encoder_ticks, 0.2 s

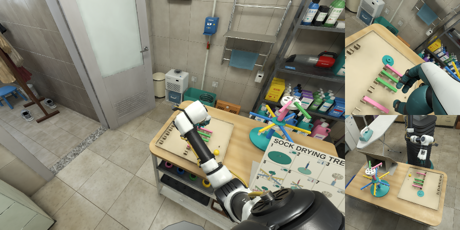R joints 15 21 100 -10 -93 52, 467 -425 214, 0 -1 -100, 55 -83 0, 21, tips 15 29 124, 24 65 126, 6 64 125, -10 40 66, -21 39 60. Torso joints 440. Base. Head -30 42. Camera 64 -46 790, 64 -37 -67, -50 -87 0
2220,2281,3185,1933,987,2641,21,15,29,124,24,65,126,6,64,125,-10,40,66,-21,39,60,440,0,0,2048,1706,2525

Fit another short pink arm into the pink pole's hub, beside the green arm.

2210,2277,3168,1928,1012,2648,21,15,28,124,24,65,126,6,64,125,-10,40,66,-21,39,59,440,0,0,2048,1707,2525
